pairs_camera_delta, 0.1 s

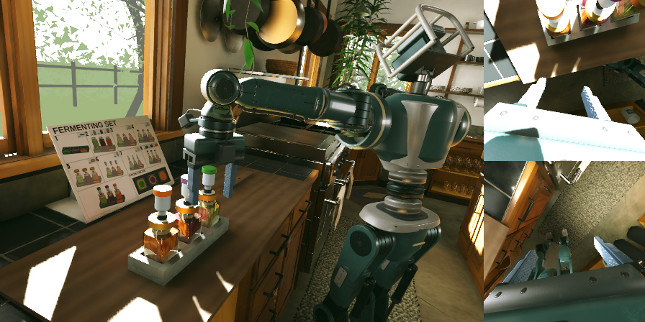R 598 -124 1441, -11 95 28, 90 -3 44, 110. L -60 67 603, -10 95 28, 79 -9 61, 70. Base. Camera 476, 11 -95 -28

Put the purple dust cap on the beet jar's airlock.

done
